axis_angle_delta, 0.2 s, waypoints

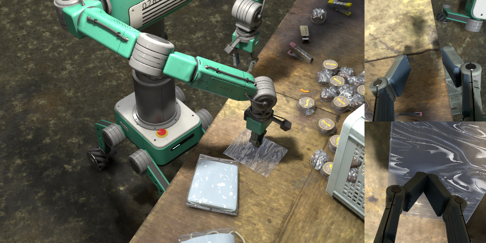R 589 -46 18, 0 -1 -100, 22 -97 0, 0. L 377 97 110, 0 0 -100, -94 -34 0, 40. Base. Camera 1380 -970 1464, -52 42 -74, 65 76 -3

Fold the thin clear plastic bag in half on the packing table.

right position: 0.0 0.0 -0.8; rotation: 0.20 -0.97 -0.15 0.1
left position: 0.0 0.0 0.0
base: 0.0 0.0 0.0
